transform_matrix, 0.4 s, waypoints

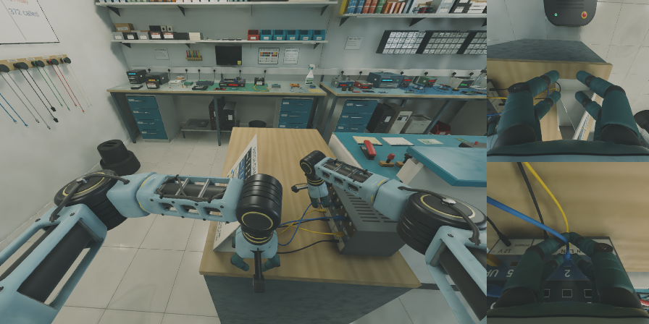R 594 -296 919, -1 -33 -94, 100 -1 -1, 0, tips 19 -2 131, 19 6 132, -19 11 130, -19 -12 130. L 323 -17 1042, 5 0 -100, 0 100 0, 23, tips 18 20 131, 19 -20 131, -19 -19 131, -19 20 131. Base. Camera 142 6 1468, 80 2 -60, 2 -100 0
right matrix: 0.004 1.000 -0.009 0.594 0.943 -0.006 -0.333 -0.296 -0.333 -0.007 -0.943 0.919; gripper: 0.000; thumb: 0.019 -0.002 0.131; index: 0.019 0.006 0.132; middle: -0.019 0.011 0.130; ring: -0.019 -0.012 0.130
left matrix: -0.999 0.001 0.051 0.323 0.001 1.000 0.000 -0.017 -0.051 0.000 -0.999 1.042; gripper: 0.023; thumb: 0.018 0.020 0.131; index: 0.019 -0.020 0.131; middle: -0.019 -0.019 0.131; ring: -0.019 0.020 0.131
base: 0.000 0.000 0.000

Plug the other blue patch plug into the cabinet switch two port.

right matrix: 0.010 1.000 -0.011 0.593 0.941 -0.013 -0.338 -0.305 -0.338 -0.007 -0.941 0.918; thumb: 0.019 0.030 0.105; index: 0.019 -0.041 0.085; middle: -0.019 -0.033 0.091; ring: -0.019 0.033 0.092
left matrix: -0.999 0.001 0.052 0.323 0.001 1.000 0.002 -0.020 -0.052 0.002 -0.999 1.042; thumb: 0.019 0.019 0.131
